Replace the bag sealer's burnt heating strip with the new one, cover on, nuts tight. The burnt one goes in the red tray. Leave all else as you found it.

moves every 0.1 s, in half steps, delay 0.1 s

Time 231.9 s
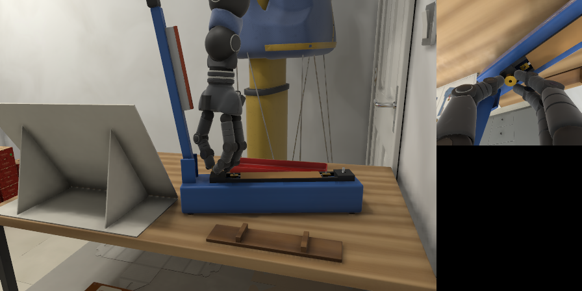C515 R498562436491599491573500431017t500479677i515519678m485518678e487389512

R500498503499512499500t500505498i500496498m500498499
R500498503500536500500t500510497i500493497m500494497
R501496504500560500500t500507498i500495498m500495498
R503496503499576499500t500506498i500494498m500495498
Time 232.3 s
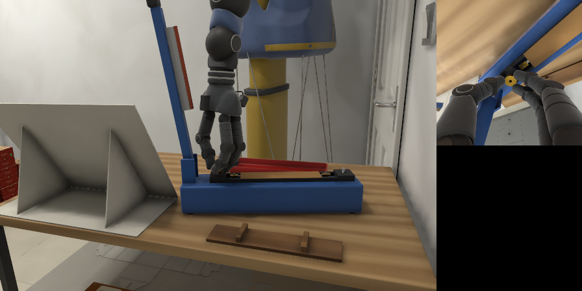C515 R498562436490599493559500419014t500481676i515517677m485516677e487390512

R503496500500584500500t500507497i500493498m500495498
R503496500500588500500t500508497i500492498m500494498
R501496501500586500500t500510496i500492497m500493497
R501496501500578500500
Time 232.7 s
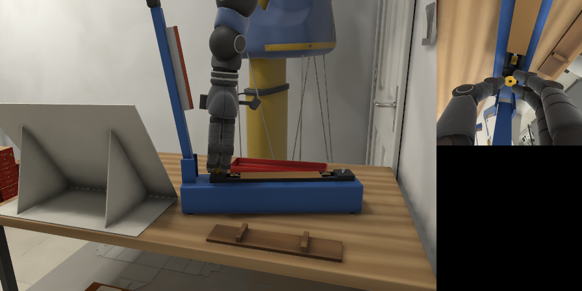C515 R498562436488599500500500400013t500481676i515516678m485516677e485395511

R501496501500566500500t500508497i500494498m500495498
R501496501500544500500t500502499i500498499m500499499
R500496503500522500500t500499500i500501500m500501500
R500496503500508500500t500498500i500502500m500502500
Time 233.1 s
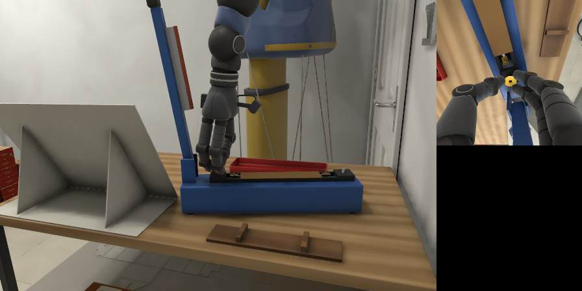C515 R499562436489599505459500409014t500480676i515517678m485516677e485400511

Rt500497500i500504500m500503500
Rt500497500m500503500
Rm500503500
Rt500499500
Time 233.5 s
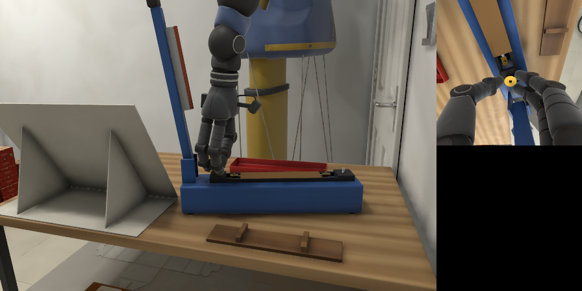C515 R499562436489599505457500410020t500477676i515520678m485519677e485400510

R500496503499494501500i500502500m500503500
R499496504499468501500t500499500m500503501
R499496504500436500500i500502500
R497496506500418500500
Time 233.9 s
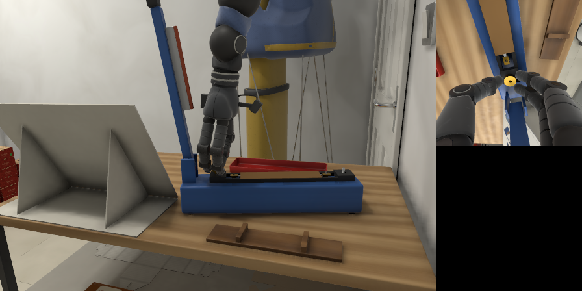C515 R498562436488599503473500404023t500476676i515522678m485522677e485399511

R499496507500414500500
R497496506500412500500
R497496503500414500500t500503500i500497500m500496500
R497496503500422500500i500496500
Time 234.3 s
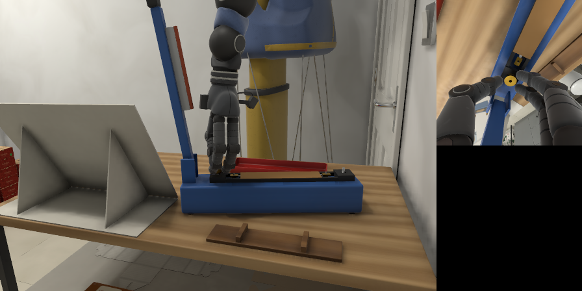C515 R498562436488599495538500407025t500476676i515523678m485523678e486393511

R497496503500434500500t500504500m500495500
R499496504499456499500t500504500i500496500m500495500
R499496504499478499500t500499500i500496500m500495500
R500496503500496500500t500499500i500501500m500500499
